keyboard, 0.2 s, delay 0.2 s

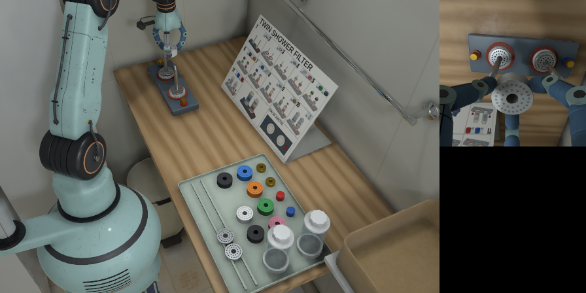R -160 899 1234, 0 100 -1, 1 1 100, 42, tips 0 -30 146, 25 15 146, -25 14 146. Base. Camera 1950, 1 75 66, 100 -1 0

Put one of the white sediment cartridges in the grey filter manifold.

> a10 f4 w22 e1 x15
